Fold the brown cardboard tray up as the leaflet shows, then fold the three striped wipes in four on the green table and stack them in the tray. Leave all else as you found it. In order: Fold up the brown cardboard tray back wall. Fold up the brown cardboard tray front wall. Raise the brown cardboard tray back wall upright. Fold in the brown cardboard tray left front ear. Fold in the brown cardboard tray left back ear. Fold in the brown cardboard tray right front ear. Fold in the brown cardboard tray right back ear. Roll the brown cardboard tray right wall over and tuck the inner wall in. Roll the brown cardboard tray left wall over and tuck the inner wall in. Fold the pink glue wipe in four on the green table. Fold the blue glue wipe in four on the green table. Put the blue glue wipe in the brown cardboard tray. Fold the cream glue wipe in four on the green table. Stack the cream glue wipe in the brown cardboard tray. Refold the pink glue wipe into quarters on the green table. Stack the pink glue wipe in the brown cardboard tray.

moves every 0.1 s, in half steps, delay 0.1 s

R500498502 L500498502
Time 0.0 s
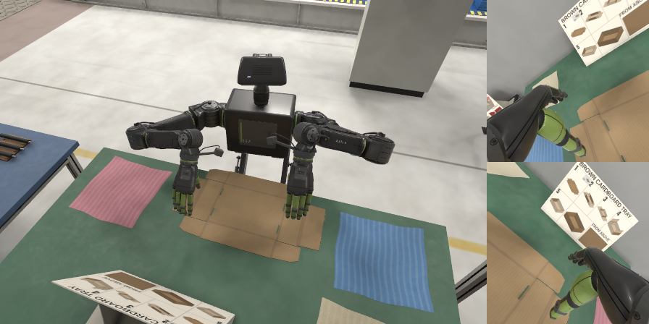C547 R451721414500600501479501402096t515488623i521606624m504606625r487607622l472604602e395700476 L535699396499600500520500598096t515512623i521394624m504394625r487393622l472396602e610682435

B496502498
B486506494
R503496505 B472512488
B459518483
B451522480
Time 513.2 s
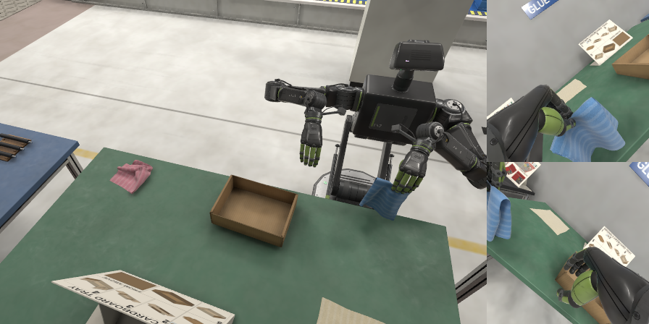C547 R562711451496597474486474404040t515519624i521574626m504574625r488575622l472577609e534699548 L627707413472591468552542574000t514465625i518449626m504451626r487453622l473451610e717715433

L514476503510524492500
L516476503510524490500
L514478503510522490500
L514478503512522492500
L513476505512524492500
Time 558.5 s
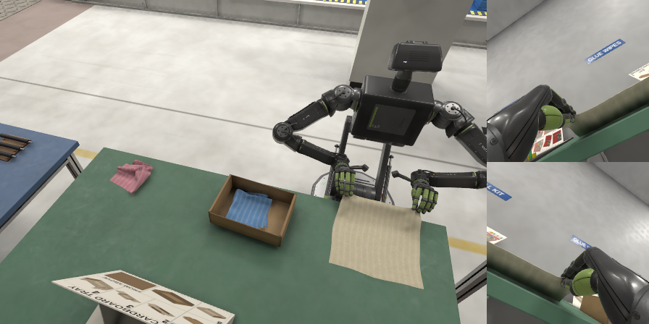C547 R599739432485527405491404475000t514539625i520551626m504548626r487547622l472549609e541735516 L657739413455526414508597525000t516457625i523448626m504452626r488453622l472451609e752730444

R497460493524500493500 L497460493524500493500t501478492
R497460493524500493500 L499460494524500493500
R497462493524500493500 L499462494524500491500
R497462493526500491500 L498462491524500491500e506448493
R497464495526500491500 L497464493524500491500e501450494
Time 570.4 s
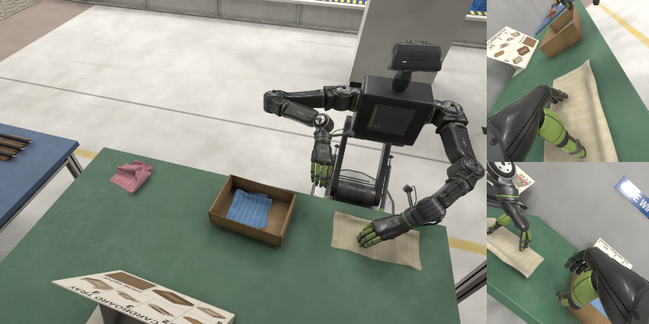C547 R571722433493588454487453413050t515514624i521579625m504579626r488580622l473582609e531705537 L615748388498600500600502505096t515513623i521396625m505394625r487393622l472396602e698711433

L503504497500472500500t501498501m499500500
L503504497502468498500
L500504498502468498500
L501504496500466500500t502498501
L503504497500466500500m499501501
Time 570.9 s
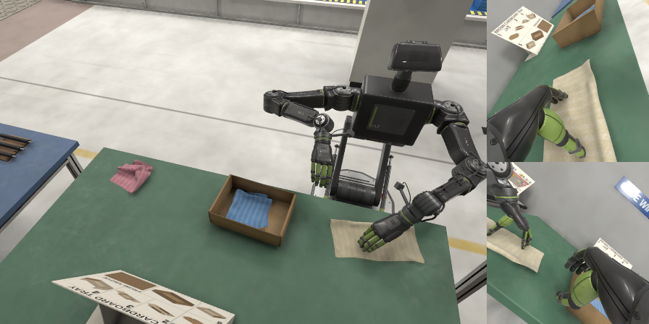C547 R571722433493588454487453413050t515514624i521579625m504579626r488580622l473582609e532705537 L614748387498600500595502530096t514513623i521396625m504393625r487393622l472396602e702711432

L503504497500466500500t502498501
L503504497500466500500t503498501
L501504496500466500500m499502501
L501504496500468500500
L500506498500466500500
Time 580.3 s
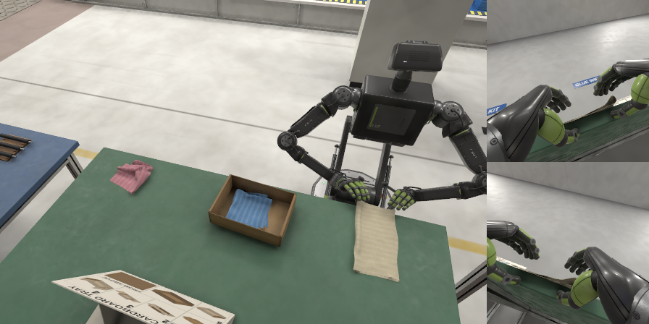C547 R615750428517504401499400496048t515515624i521578625m504578626r488579622l472581609e549750519 L638751421427503431501600504048t515485624i521422625m504422625r488421622l472419609e742743445

Ri500495500m500495500r500495500l500494500 Li500505500m500504500r500506500l500504500
Rt500504500i500495500m500494500r500495500l500494500 Lt500496500i500505500m500504500r500506499l500505500
Ri500495500m500494500r500495500l500494500 L500498502t500496500i500504500m500504500r500506499
Rt500504500i500495500m500494500r500495500l500494500 Li500505500m500504500r500506500l500505500
Rt500504500i500495500m500494500r500495500l500495500 Lt500496500i500505500m500504500r500505500l500505500
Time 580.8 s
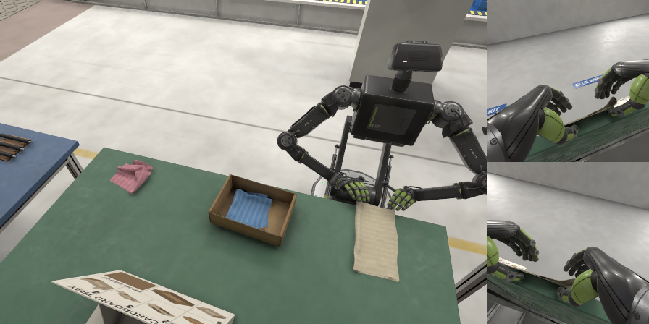C547 R615750428517504401499400496032t515522624i521570625m504568626r488570622l472570609e549750519 L638750421427503431501600504033t515478624i521430625m504428625r488430621l472427609e742743444

Rt500504500i500495500m500494500r500495500l500495500 Lt500496500m500504500r500504500l500505500
Rt500504500i500495500m500494500r500495500l500495500 Lt500496500i500505500m500504500r500505500l500505500
Rt500504500i500494500m500494500r500495500l500495500 Lt500496500i500505500m500504500r500505500l500505500
Rt500504500i500494500m500494500r500495500l500495500 Lt500496500i500505500m500504500r500505500l500505500
Rt500505500i500494500m500494500r500495500l500495500 Lt500496500i500505500m500504500r500505500l500506500
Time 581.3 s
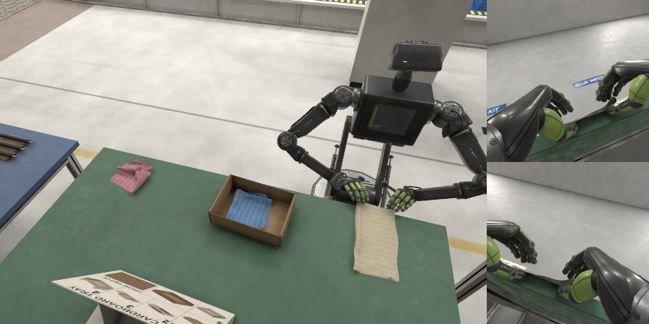C547 R615750428517504401499400496018t515528624i521562626m504559626r488563622l472563609e549750519 L638750421427503431501600504021t515472624i521438625m504434625r488438622l472434609e742743444

Rt499505500i500494500m500494500r500495500l500495500 Lt500496500i500505500m500504500r500505500l500506500
Rt499505500i500494500m500494500r500495500l500495500 Lt499496500i500505500m500504500r500505500l501506500
Rt500505500i500494500m500494500r500495500l500495500 Lt499496500i500505500m500504500r500505500l501506500
Rt500505500i500494499m500494499r500495500l500495500 Lt500495500i500505500m500504500r500505500l500506500
Rt500505500i500493499m500495499r500495500l500495500 Lt500495500i500505500m500504500r500505500l500506500
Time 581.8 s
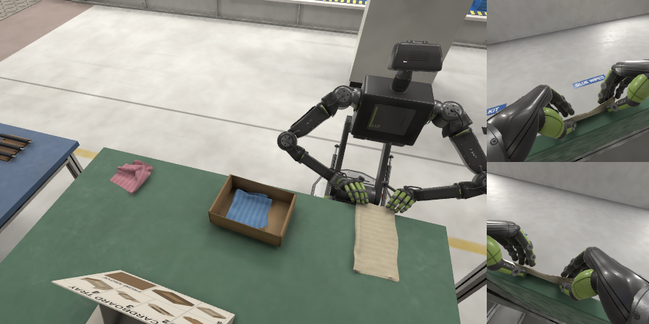C547 R615750428517504401499400496002t515535624i521553626m504550626r488555622l472555609e549750519 L638750421427503431501600504009t515467624i521445626m504441625r488445622l473443609e742743444

Rt500505500r500495500l500495500 Lt500495500i500506499m500504500r500505500l500506500
Rt500507500r500494500 Lt500495500i500506499m500504500r500505500l500505500
Rt500506498i499497499 Lt500495500i500505499m500504500r500504500
Rt501511497i499494498m500495498 Lt500493500m500505500
Rt501512496i499493498 Lt500492499m500505500
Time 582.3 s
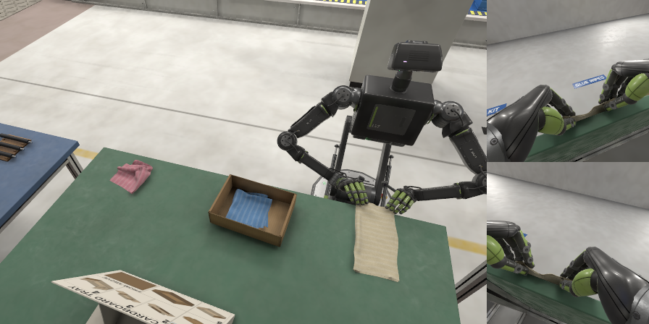C547 R615750428517504401499400496000t515536626i521551626m504549626r487548622l472549609e549750519 L638750421427503431501600504000t515463625i522449626m504446626r487452622l472451610e742743444

Lt500496498i499503499m500506499
Rt501513496 Lt500497498m500507499
Lt501488496i499506498m500503498
Rt501514496i499493498 Lt502480494i499509497m500503498
Lt502475492i499511496m500503497
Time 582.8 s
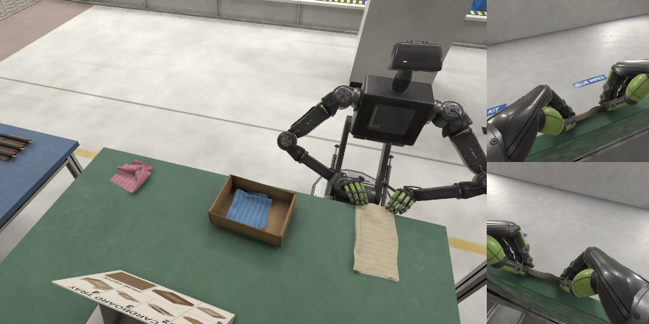C547 R615750428517504401499400496000t515536625i521550626m504549627r488547622l472549609e549750519 L638750421427503431501600504000t515463626i521450625m504449626r487453622l472451610e742743444

hold
Rt501515495
hold
Rt501516495i499493497m501495497 Lt502478492m501507497
R500492500502500500500 L500492500502500498500e499492496
R500484500507500497500 L500484500507500497500e505486495
R500472500513500495500t501517495m500494497 L502472502513500497500e513480495
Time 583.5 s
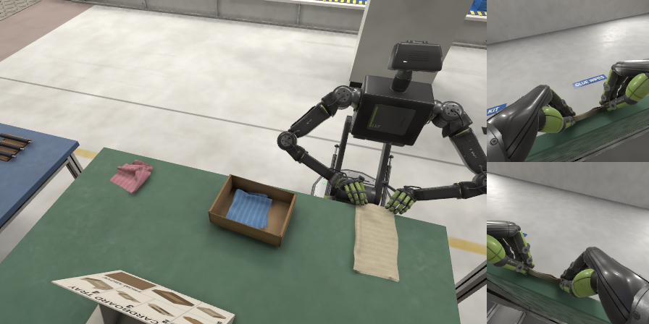C547 R615749428517504401499400496000t515535626i521548625m504549627r488547622l472549609e549750519 L638749421427504431501600504000t515461626i522450626m504447626r487453622l472451610e742742444

R502462502518500494500t501515495i500495498m500495497 L502460502518500494500
R500456502522500494500t501513496i500496499 L500456500522500492500t502477491i498512495
R500456498524500493500m500495498 L498458498524500493500
R499460496524500493500e485468495 L499458496524500491500
R497462493524500493500e486466491 L499460494524500491500
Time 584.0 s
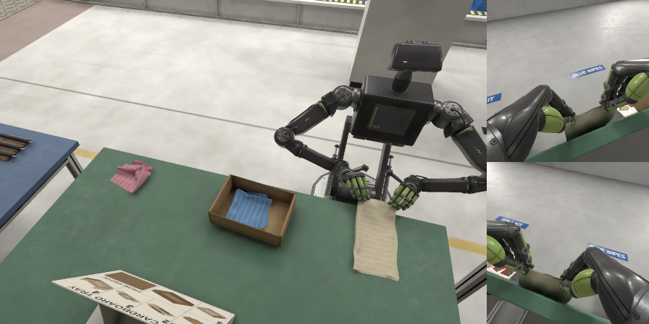C547 R615740428517521404493403478000t515535626i521548625m504549626r488547622l472549609e545745520 L638741420428520433507597522000t514462626i521450625m504448626r487453622l472451610e746735443

R497462493524500491500e486466489 L499462494524500493500
R499462494524500491500 L499462494524500493500
R499460496524500493500t501514496i499495498 L497460493524500491500
R497462495524500493500 L497460495524500491500
R497464495526500491500 L499464496524500491500e500450490
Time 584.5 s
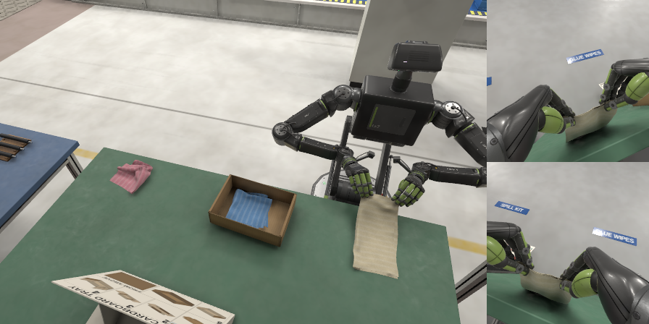C547 R614731426520540411485411457000t515535626i521548625m503548626r488547622l472549609e542736517 L637731418431541441514589544000t514462626i521451625m504448626r487453622l472451610e748726441

R499464496526500491500 L501464496524500491500e504446491
R498466498524500493500 L501464496524500491500e499450494
R498468498524500493500 L500466498524500491500e499454496
R498466498526500491500 L498466498524500491500e499452496
R498466498526500491500t501515495 L499468496524500491500t503476492
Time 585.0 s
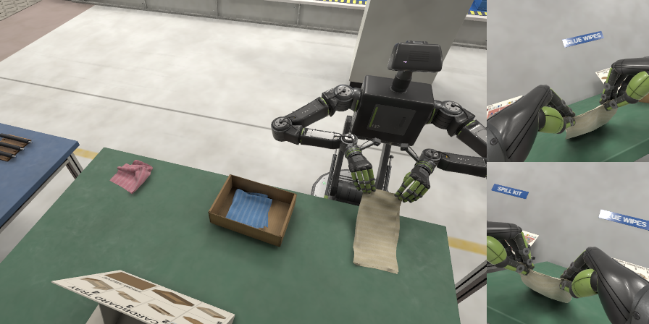C547 R614723425524558422479425438000t515535626i521548625m503548626r488547622l472549609e540724512 L637723417435559452521575563000t514462626i521451625m504450626r487453622l472451610e748713438

R498468498524500493500t502517495i500494498m501495497 L501468496524500493500
R499468496524500493500t501515495 L501468496524500493500
R500470498522500492500t501513496i500495498m501496497 L500470498522500492500
R500476500517500496500t501515496i499494498 L500476500518500494500e493462503
R500486500511500498500t501513496i499495498m501496498e501476496 L500486500509500496500e500476502
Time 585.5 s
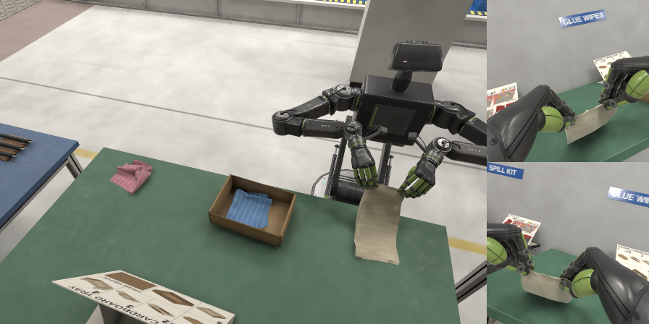C547 R614715424529572437474443422000t515535625i522548625m504548626r488547622l472549609e540712508 L637715416439572467526557578000t514461626i521450625m504449626r487453622l472451610e748701438

hold
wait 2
R500498502
hold
hold
R497500493504500499500 L497498493506500499500
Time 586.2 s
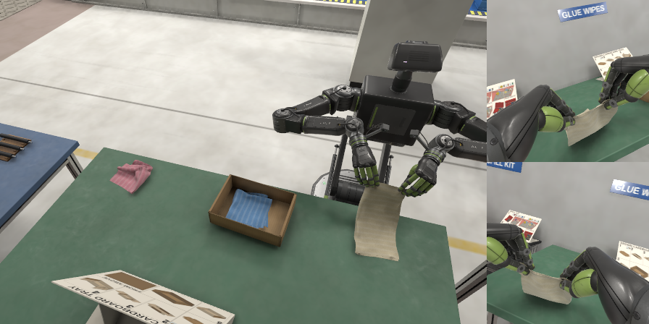C547 R614714424530575441473447420000t515536625i522549625m504549626r488547622l472549609e540709508 L636714416440575470527554580000t514461626i521450625m504449626r487453622l472451610e748698439

R494502482509500496500 L496502483511498496500
R492504470516498493500 L492504470515498495500
R490506463522498494500 L490506463520498492500
R488506459522498494500t501513496 L490506461522498492500
R488508459522500492500t501515495i499493497m500495497 L490508461522498492500
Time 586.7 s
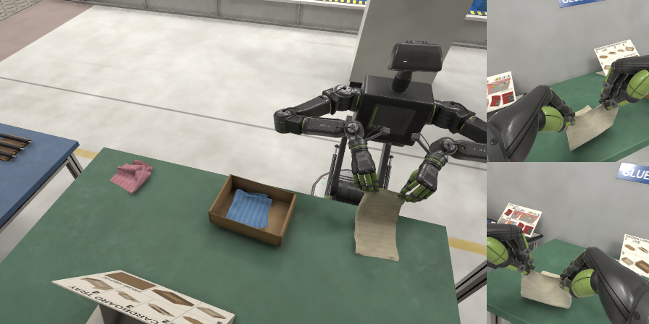C547 R612715418533580450472457414000t515536625i522549625m504549626r488547622l472549609e542707505 L635715410444580479528542586000t514461626i521450625m504449626r487453622l472451610e745696438

R490510461520500492500t501513496i499494498m500495498 L490508461520498494500e483488494
R488510461518498494500t501515495i499493497 L490510461520498494500e481490494
R488512463517498496500t501512496i499494498 L490512463517498496500e477494493
R490514463515498495500m500496498 L490514463515498495500
R490514461515498497500e517492477 L490514463513498495500e487500495
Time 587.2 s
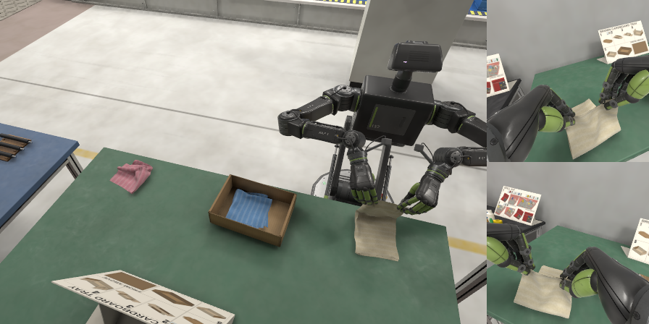C547 R609719407539586466471476407000t516536625i522550625m504548626r488547622l472549609e546706499 L632719400449586494528523593000t514461626i521450625m504449626r487453622l472451610e739694436

R490514461515498497500 L492516463515498495500
R490514463515498495500t500513497i498494498 L490514463515496495500
R488516463515498495500t500512497 L490514463515496495500
R488518463515498497500i499494498 L491518465515498497500
R491520465513498497500 L491520467513498497500
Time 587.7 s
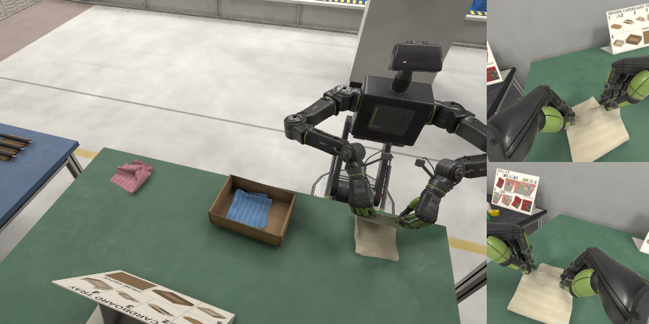C547 R606724396543588480473492404000t515537625i521550626m504548626r488547622l472549609e551705492 L629724389453588506527508596000t514461626i521450625m504449626r487453622l472451610e731694434

R493524468513498497500 L492524470513496497500
R492526472513498497500 L493528474513496497500
R492530472513498497500 L493530474513496497500
R492530472515498497500 L493528474513496495500
R491530474515498497500 L493532476515498495500
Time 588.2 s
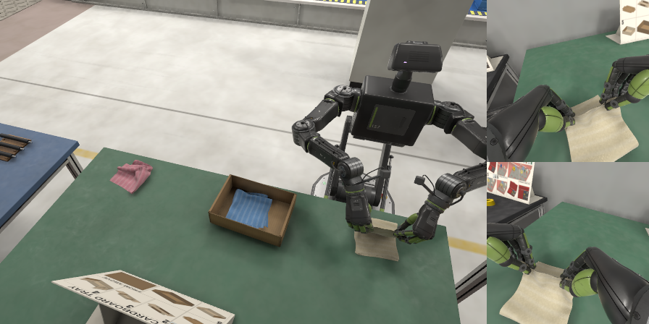C547 R603731387547588493475506403000t516537625i522550626m504548626r488547622l472549609e559706484 L626731381455588517524494597000t514461626i521450625m504449626r487453622l472451610e723698432

R493532476513498497500t500513496 L492532478513498497500
R494534478513500497500t500512496 L494534478513498497500
R494534480511500498500 L496532483511500496500
R495528485509500498500 L497526487509500498500
R498520491506500499500 L498520491506498499500
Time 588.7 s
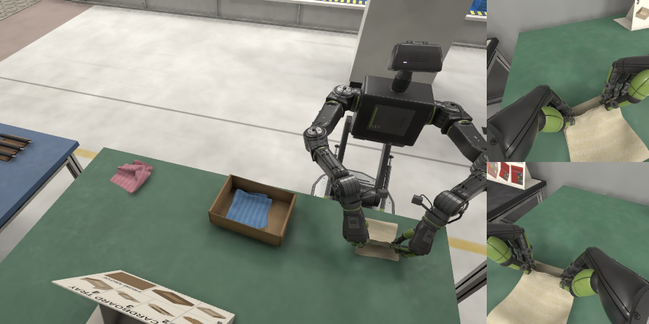C547 R601741381550587506477519405000t516537625i522550626m504548626r488547622l472549609e570708476 L625741375459587528523480595000t514461626i521450625m504449626r487453622l472451610e712703431

R500508498
L500500500500500500500
hold
R500498502
hold
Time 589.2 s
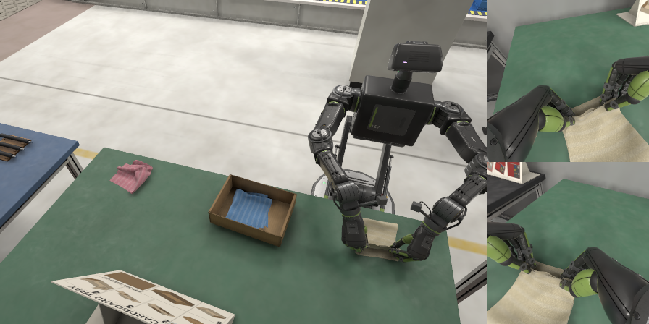C547 R601744379550586508477522405000t516537625i522550626m504548626r488547622l472549609e574708474 L624744374459586530522477595000t514461626i521450625m504449626r487453622l472451610e709704431

L502498502
Rt500511497
Rt500505498i500501500m500503499r499507501l498506501 Lt502487495i500503499m500498499r499493501l499494501
Rt500492499i500514501m500513500r499516501l498515502 Lt501506499i500487502m500487500r499484501l498483501
Rt500484499i499522500m500522500r500525500l499522501 Lt501519499i500479501m500482500r499476500l500476500
Rt500482500i499523499m501522500r500519500l502521499 Lt501522499i500477500m500480500r501481500
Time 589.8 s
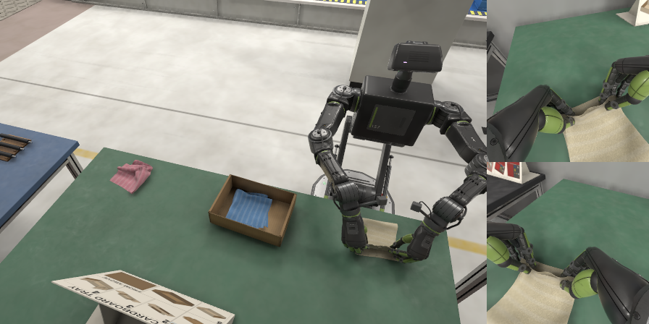C547 R601744379550586508477522405006t516535624i522556627m503556626r487557623l470559611e574708474 L624744374459586530522477595002t514462625i521446627m504442625r487443623l470441611e710704431

Ri500514499r501509499 Lt500517500i500483499r501491499l501491499
Rr501506499l502507499 Lt500507500i500492498r501494499l501494499
Rt500499500i500501500 Lt500501500i500498499
Rl500501500
hold
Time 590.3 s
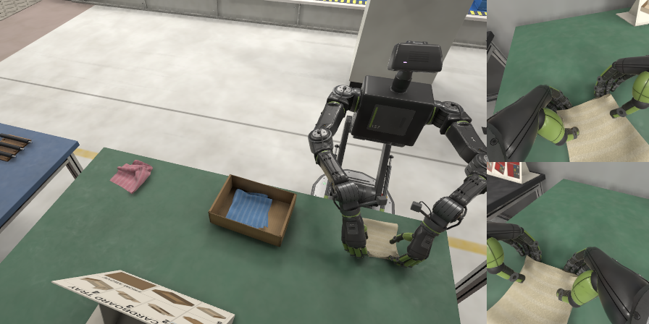C547 R601744379550586508477522405040t515519625i521574626m504574626r488575621l473577609e574708474 L624744374459586530522477595040t515481625i521426626m504426625r488426621l472424609e710704431

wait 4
R500496500496500499500 L500498498496500501500
R497496493492500500500 L497496493491500502500
R494496489487500503500 L497496487487500501500
R493492486485500503500 L496494483485500503500e500494502
R492488488485500503500e493498503 L497490485485500503500
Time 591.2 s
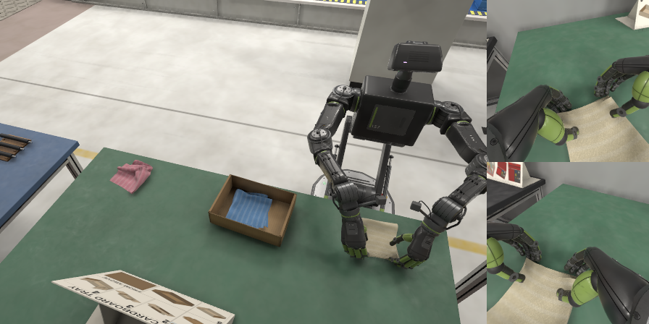C547 R600744377549587503477516404040t515519625i521574626m504574626r488575621l473577609e573709475 L624743371458587525523483596040t515481625i521426625m504426625r488425621l472423609e710704431

R494484490487500503500 L498484489485500503500
R495478493489500506500 L500478492487500501500
R497478497493500505500 L503478495492500500500
R496474499493500505500 L503474497492500500500
R498474500493500505500 L501476496492500498500
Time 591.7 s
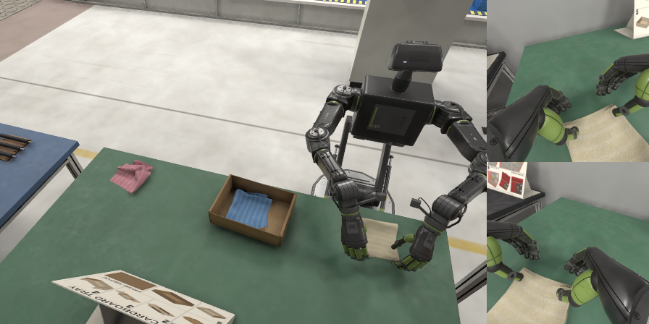C547 R598740374546589494477505403040t515519625i521574626m504574626r488575621l473577609e571708476 L623740368457589515523495597040t515481625i521426625m504426625r488425621l472423609e711702431

R498478500495500503500 L500480498492500498500
R498484500495500503500 L500484500
R500492502498500502500 L502490500498500500500
hold
hold
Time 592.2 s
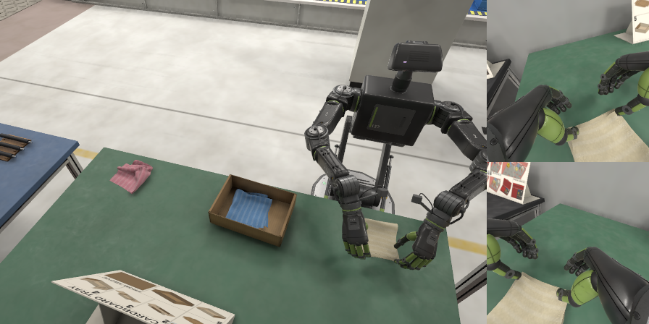C547 R597736373543590490477500403040t515519625i521574626m504574626r488575621l473577609e570706476 L623735366457590511523499597040t515481625i521426625m504426625r488425621l472423609e711699431

R502496502
R499496504 Lt500505500i500495500m500494500r500495500l500494500
R496488509499500504500 L499498506498506498500t500515500i500485500m500485500r500485500l500485499
R488482518499500506500 L496498509497514495500
R480472528496500509500 L493496515495520493500
R472466537497502514500 L492496519493526492500
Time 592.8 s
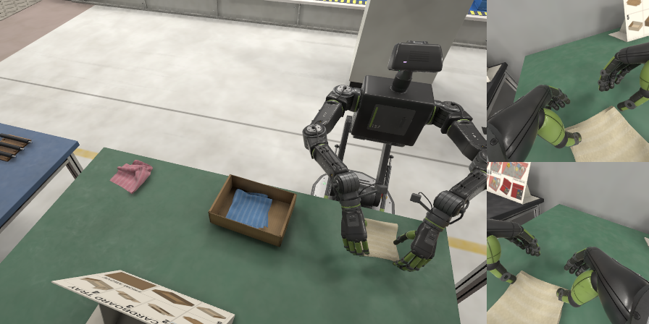C547 R595733375540591489477499403040t515519625i521574626m504574626r488575621l473577609e568705477 L623736367461591512530500595067t515494625i521412626m504412625r487412621l472409608e711700431

R471462541497502514500 L491496521494530490500
R473464541497500512500 L492496519494528490500
R474470544497500512500e465480531 L491494521494528490500
R475474548497500512500 L491496521496528491500
R476474552496500511500 L491496521494530490500
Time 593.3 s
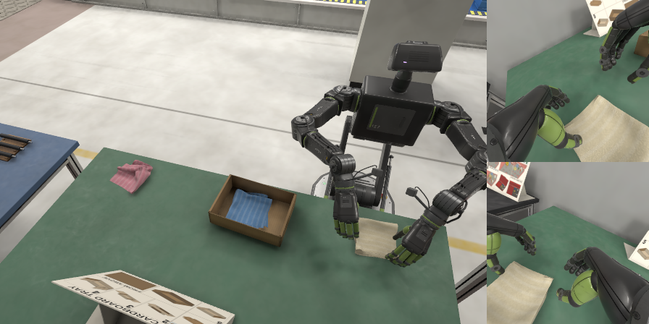C547 R587725386529595486476493403040t515519625i521574626m504574626r488575621l473577609e557701486 L621735373473595516554501584070t515496625i521411626m504411625r487411621l472408608e708700431

R477474550496500509500 L492496519494530490500
R477476550498500510500 L492498519493530492500
R477478550498500510500 L495500515493528494500
R477476550497498512500 L497502516493528496500
R476476552497498512500 L499502516492530498500
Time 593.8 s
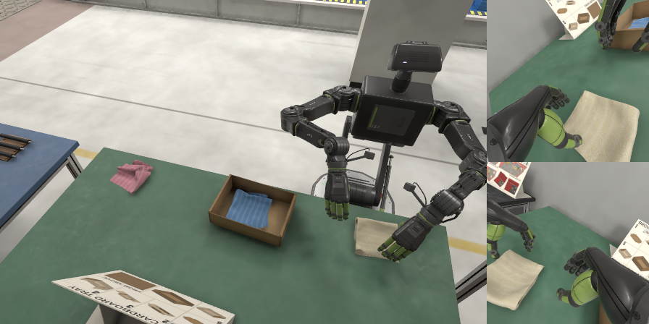C547 R580719400519597483477487404040t515519625i521574626m504574626r488575621l473577609e547698497 L619735377484598516575501566070t515496625i521411626m504411625r487411621l472408608e704701432

R477476550498500510500 L499502516492530498500
R477478550498500510500 L497502514492530498500
R478480553498500510500 L497502514492530498500
R480486555498500510500e478492546 L497502516492530498500
R482490555498498508500 L499502516493530496500
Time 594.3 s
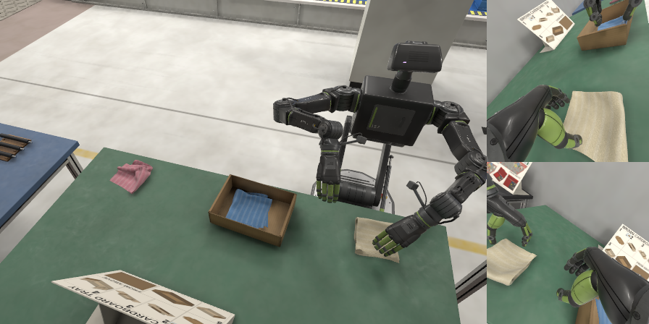C547 R573714413510597480479482404040t515519625i521574626m504574626r488575621l473577609e540697509 L618737380490599512591504542070t515496625i521411626m504411625r487411621l472408608e701703432

R484492556499498506500 L499502516492530498500
R483494558497498505500 L497502516492530498500
R483494558496498507500 L499502514492530498500
R483494558498498508500 L499502516492530498500
R484494556499498506500 L499502514492528498500
